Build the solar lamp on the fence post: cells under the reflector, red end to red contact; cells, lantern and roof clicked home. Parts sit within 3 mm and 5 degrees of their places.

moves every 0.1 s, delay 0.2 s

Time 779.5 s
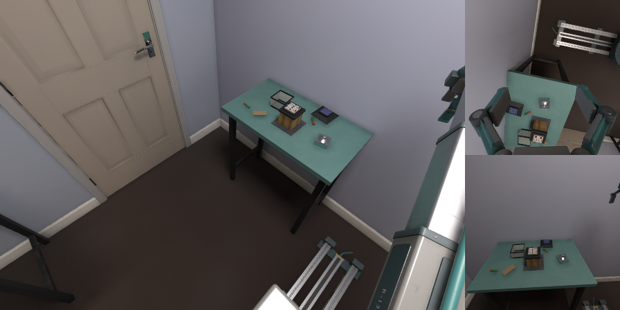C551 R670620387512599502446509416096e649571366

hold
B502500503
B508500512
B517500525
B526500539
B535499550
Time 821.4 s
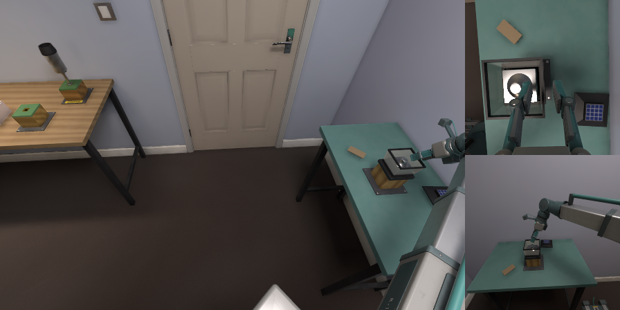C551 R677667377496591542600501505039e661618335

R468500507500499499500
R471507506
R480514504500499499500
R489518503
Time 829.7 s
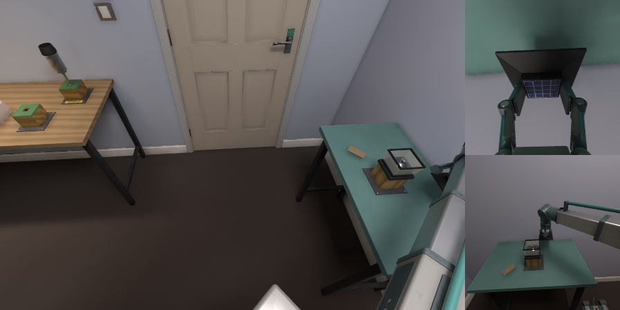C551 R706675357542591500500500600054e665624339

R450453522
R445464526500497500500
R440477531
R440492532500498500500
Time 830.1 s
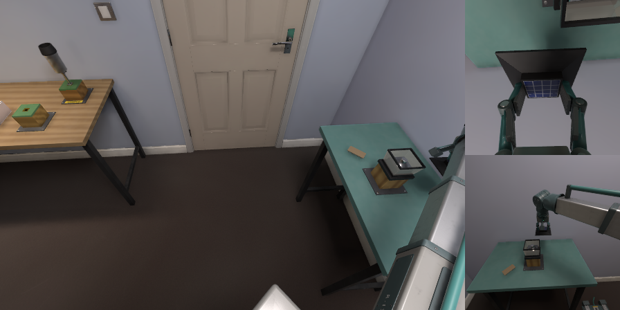C551 R694657362542591501497500600054e654608342

R441506533500498500500
R449515529500498500500
R461519523500498500500
R476517515
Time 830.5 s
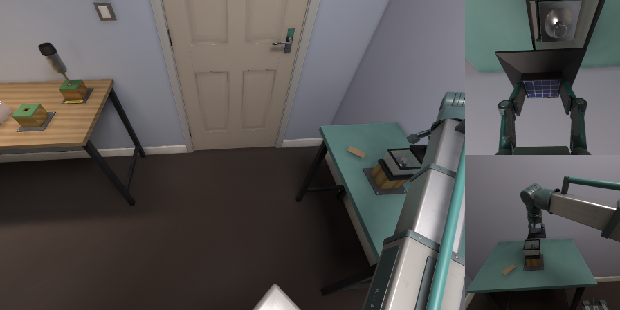C551 R675652371542591502495500600054e637604350

R488511508
R495505503
hold
hold
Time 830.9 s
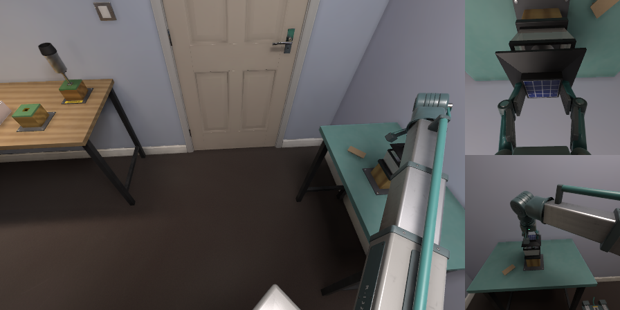C551 R665657377542591503493500600054e628609355

hold
R501506500
R501512500
R501516500
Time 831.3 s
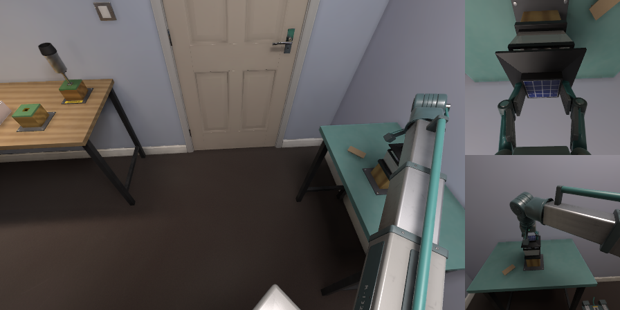C551 R665658378542591503493500600054e628609355

R501517500500500501500
R501516500
R501515500500500502500
R501517500
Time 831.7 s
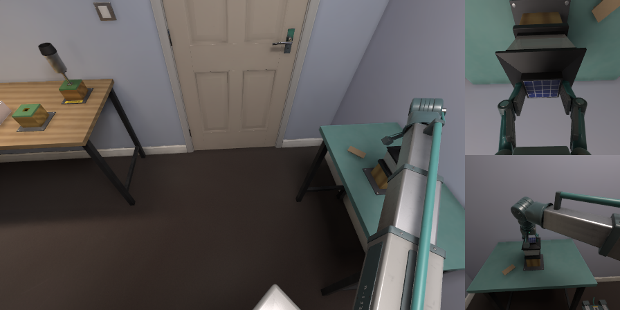C551 R665662378542591503493500600054e628612355

R501521500499500503500
R501522500
hold
hold
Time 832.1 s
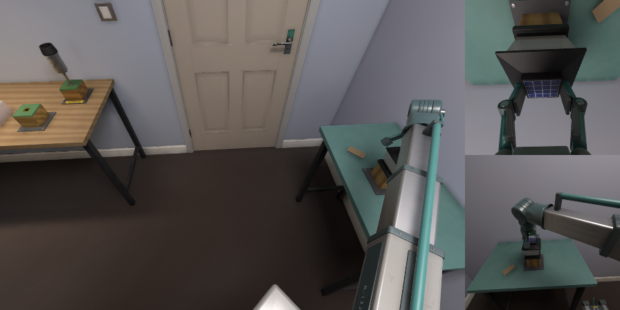C551 R666663379542591503493500600054e629614356

R501515500499500502500
R500509500
R500504500499500501500
R500499500499500500500
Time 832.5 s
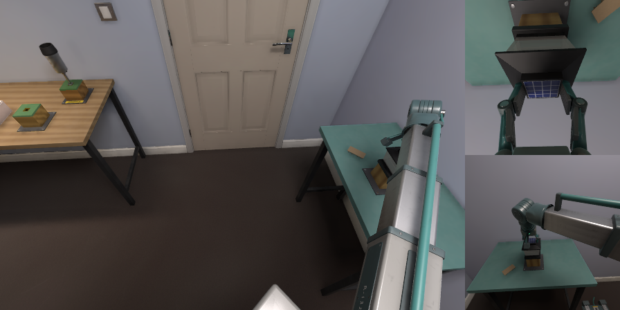C551 R666663379542591504493499600054e629614356

hold
R500498500
hold
hold
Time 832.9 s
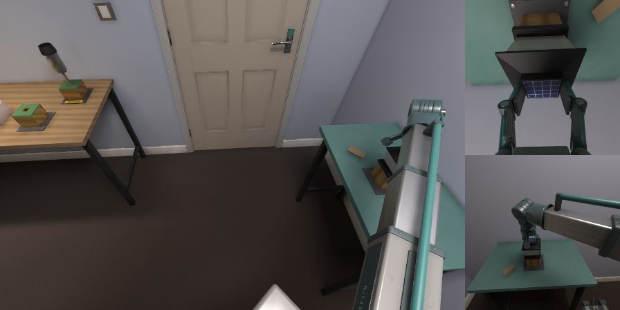C551 R665663378542591504493499600054e628613354

R500499500499500500515
hold
hold
R499499500
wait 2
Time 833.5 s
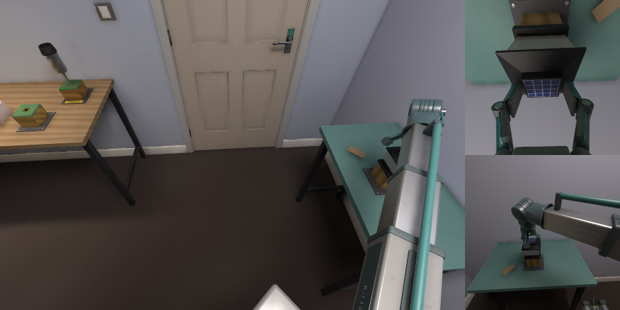C551 R665662378542591503493500600069e628613355

R499496500
R498489500501500500500
R495477499
R491462499
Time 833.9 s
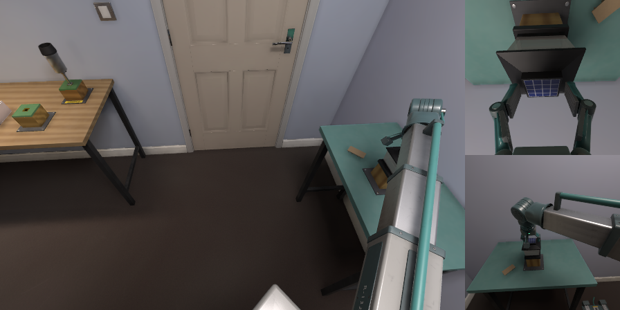C551 R665662378542591503493500600069e628613355

R489450499500500500521
R487443499
R488448499
R489459499
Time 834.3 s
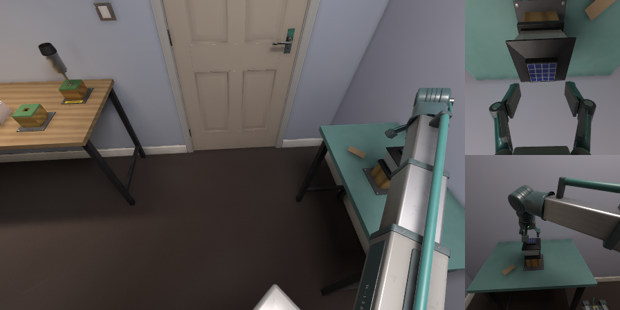C551 R662650377542591504493499600070e626604354

R492474499
hold
R498495500
hold
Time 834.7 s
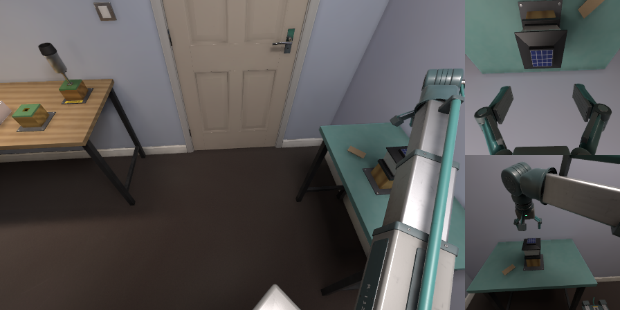C551 R659638377542591503493499600090e623592354

hold
R500500500
hold
hold
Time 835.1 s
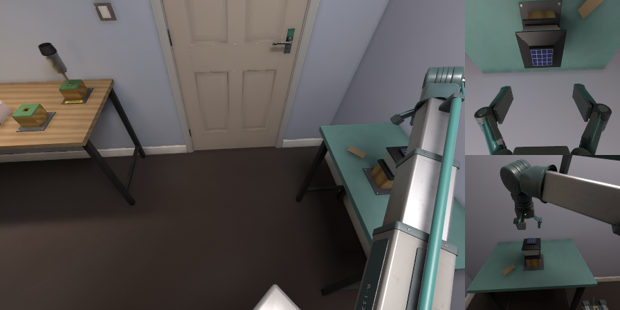C551 R659637377542591503493500600090e623591354

hold
hold
hold
hold
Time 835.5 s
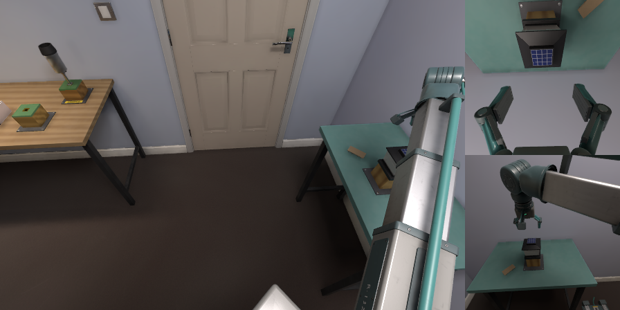C551 R659637377542591503493500600090e623591354

done
